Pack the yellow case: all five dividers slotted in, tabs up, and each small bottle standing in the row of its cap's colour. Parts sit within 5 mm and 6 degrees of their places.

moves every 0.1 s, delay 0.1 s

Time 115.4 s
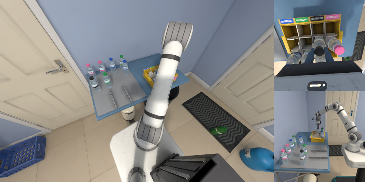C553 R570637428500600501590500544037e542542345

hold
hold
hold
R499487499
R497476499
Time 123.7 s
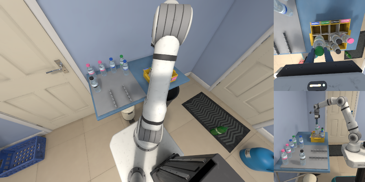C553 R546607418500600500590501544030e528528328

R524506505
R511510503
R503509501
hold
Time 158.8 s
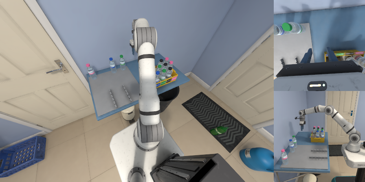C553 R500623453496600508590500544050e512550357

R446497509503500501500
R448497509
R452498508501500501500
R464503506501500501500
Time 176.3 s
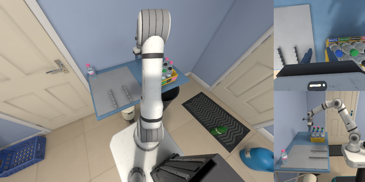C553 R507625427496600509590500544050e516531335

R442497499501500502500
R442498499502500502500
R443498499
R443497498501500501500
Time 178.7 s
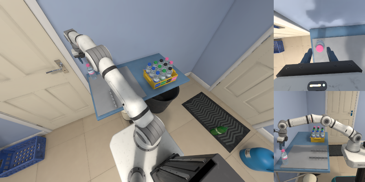C553 R392626424491598518590500544050e461564345

hold
R501511500
R501522499
R501526499
R500521499
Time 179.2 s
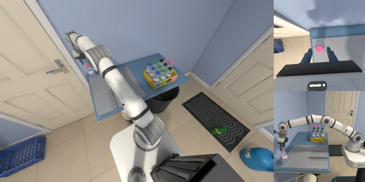C553 R393630424491598518590500544050e461564345

R500512499
R500504500
hold
R500499500500500500468
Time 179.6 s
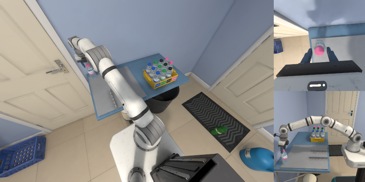C553 R393636424491598518590500544050e461565345

hold
hold
hold
hold
hold
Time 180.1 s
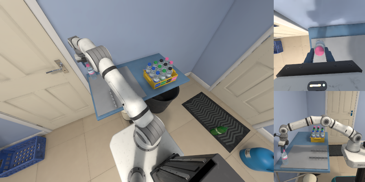C553 R393636424491598518590500544032e461565345

hold
hold
R501486500
R502471500
R508456500
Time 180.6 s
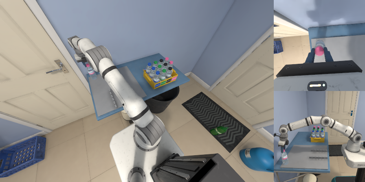C553 R393635423491598518590500544030e461565345

R517452499
R532459499
R545470498
R554480498
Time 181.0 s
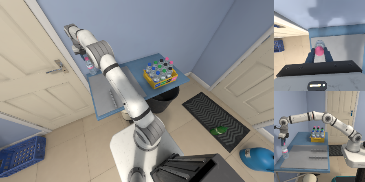C553 R400617423491598518590500544030e467556343

R557484498
R558487498
R558486498
R558486498
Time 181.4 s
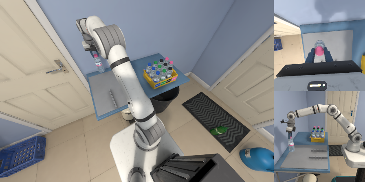C553 R422611423490598518590500544030e481541336

R558486499
R558486499
R558486498
R557486498
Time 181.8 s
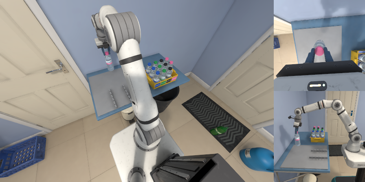C553 R446605423490598518590501544030e495532330

R557486498
R558487499
R558487499
R558486498501500499500
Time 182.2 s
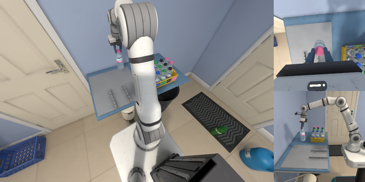C553 R473600422490598518590501544030e508525323

R557486498
R557486498
R557487499
R558487499
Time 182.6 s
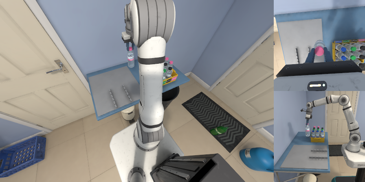C553 R494595421491598519590500544030e514523319

R558486498
R557486498
R557487499
R557487499
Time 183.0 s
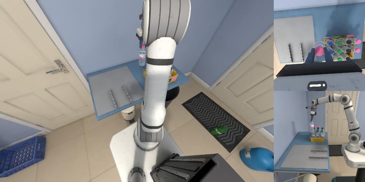C553 R521589421490598518590500544030e522522317

R558487499
R558487499
R558487499
R557486499
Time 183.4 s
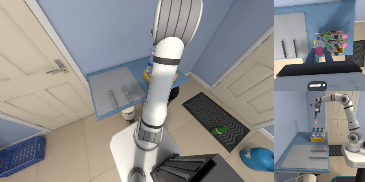C553 R542585420490598518590501544030e528523318

R557486498
R557487498
R557488499
R556493499
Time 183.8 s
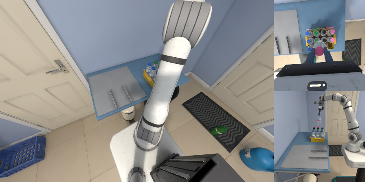C553 R566579420490598518590501544030e536526322

R553500499
R544515499
R532529499
R517544500
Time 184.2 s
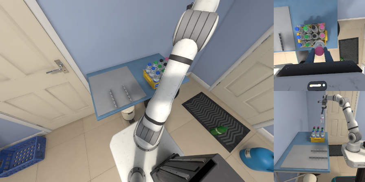C553 R587580419490598518590501544030e546531328

R506552500
R501553500
R500547499
R500532499
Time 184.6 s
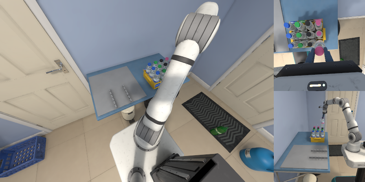C553 R592601419490598519590500544030e549533329

R499517499
R499506499
hold
hold
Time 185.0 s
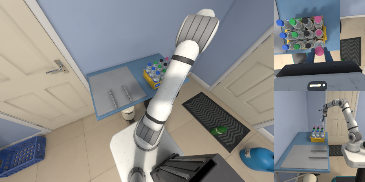C553 R592610419490598519590500544030e550534330

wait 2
R500505501
R499512502
R499518502
R500519501
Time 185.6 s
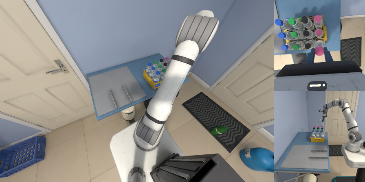C553 R592613420490598519590501544030e550534331

R500519500
R500521499
R500526500
R500530499
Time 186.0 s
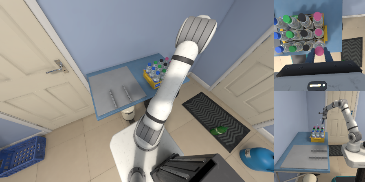C553 R592622420490598519590500544030e551536333

R500528500
R500523499
R500516500
R500511499500500499520
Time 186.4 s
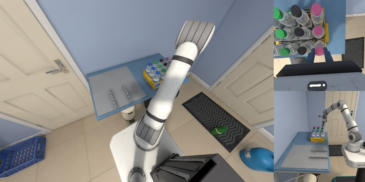C553 R592634420490598519590501544030e553539336

R499506499
R499501499500500500500
R500502500
hold
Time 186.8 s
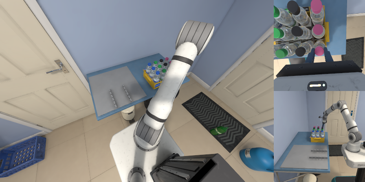C553 R592636420491598519590499544030e553539336

hold
hold
hold
hold
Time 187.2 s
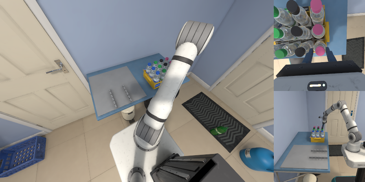C553 R592637420491598519590500544048e554539336

hold
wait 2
R500490500499500499500
R499479499497500499540
R495466498496500498540
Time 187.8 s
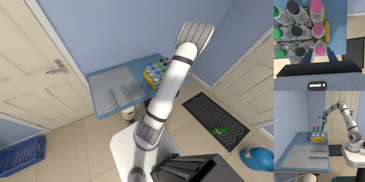C553 R592636420491598518590500544050e553539336

R490460498494500497540
R481460497494500497540
R472465497493500497536
R465470496493500497500
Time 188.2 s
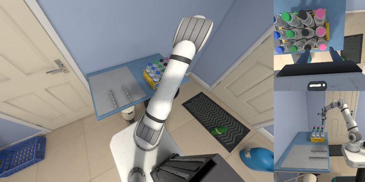C553 R588621419495599511590500544073e548535334

R463473497494500497500
R467478497495500498500
R475483497496500498500
R486491498497500499500
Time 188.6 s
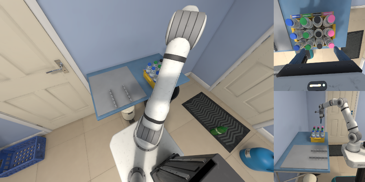C553 R574609418499600503590500544100e540531331

hold
hold
hold
hold
